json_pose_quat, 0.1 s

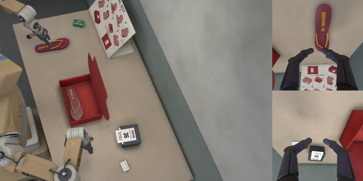R 397 -283 155, 25 0 -97, -1 100 0, 32, tips 0 -25 146, 0 24 146. L 339 423 113, 36 2 -93, -5 100 0, 22, tips 0 20 146, 0 -19 146. Base. Camera 234 -587 1760, 29 30 -91, 93 -32 19
{"right": {"position": [0.397, -0.283, 0.155], "rotation": [0.128, -0.004, 0.992, 0.001], "gripper": 0.032, "thumb": [0.000, -0.025, 0.146], "index": [0.000, 0.024, 0.146]}, "left": {"position": [0.339, 0.423, 0.113], "rotation": [0.183, -0.023, 0.983, 0.005], "gripper": 0.022, "thumb": [0.000, 0.020, 0.146], "index": [0.000, -0.019, 0.146]}, "base": [0.000, 0.000, 0.000]}

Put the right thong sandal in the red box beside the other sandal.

{"right": {"position": [0.396, -0.284, 0.155], "gripper": 0.031}, "left": {"position": [0.347, 0.422, 0.096], "thumb": [0.000, 0.019, 0.146]}}
